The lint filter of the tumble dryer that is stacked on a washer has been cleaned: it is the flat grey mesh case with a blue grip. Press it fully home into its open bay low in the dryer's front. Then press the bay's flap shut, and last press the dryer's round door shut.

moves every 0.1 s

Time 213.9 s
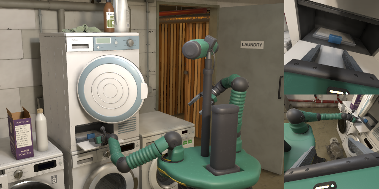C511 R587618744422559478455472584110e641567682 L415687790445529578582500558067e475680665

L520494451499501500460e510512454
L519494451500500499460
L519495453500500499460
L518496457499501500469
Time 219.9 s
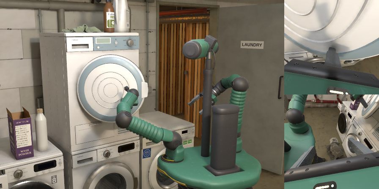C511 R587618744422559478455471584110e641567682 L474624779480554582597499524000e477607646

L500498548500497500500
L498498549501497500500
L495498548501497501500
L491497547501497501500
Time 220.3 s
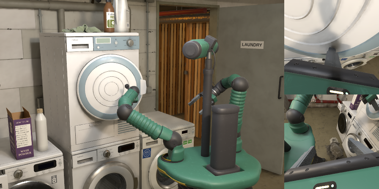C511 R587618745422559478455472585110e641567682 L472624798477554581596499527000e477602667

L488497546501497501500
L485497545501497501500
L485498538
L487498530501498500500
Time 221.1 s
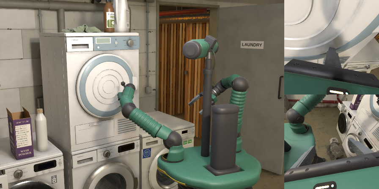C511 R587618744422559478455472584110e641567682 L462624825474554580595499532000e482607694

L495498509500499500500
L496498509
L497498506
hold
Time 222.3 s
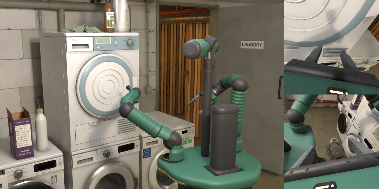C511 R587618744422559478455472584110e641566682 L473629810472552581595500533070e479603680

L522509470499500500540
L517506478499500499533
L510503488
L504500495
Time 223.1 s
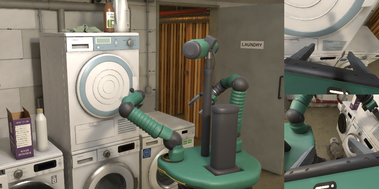C511 R587618744422559478455472584110e641566682 L479632802473553580594499533110e479600672

hold
hold
hold
hold
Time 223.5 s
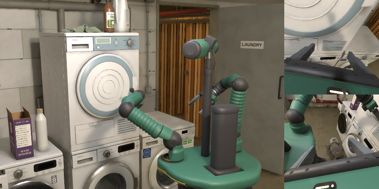C511 R587618744422559478455472584110e641566682 L479632802473554580595499533110e479600672

hold
hold
hold
hold
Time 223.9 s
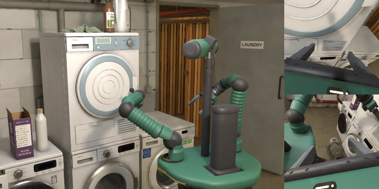C511 R587618744422559478455472584110e641566682 L479631802473554580595499533110e479600672

hold
hold
hold
hold
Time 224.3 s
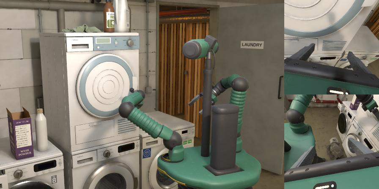C511 R587618744422559478455472584110e641566682 L479631802473554580595499533110e479600672

done
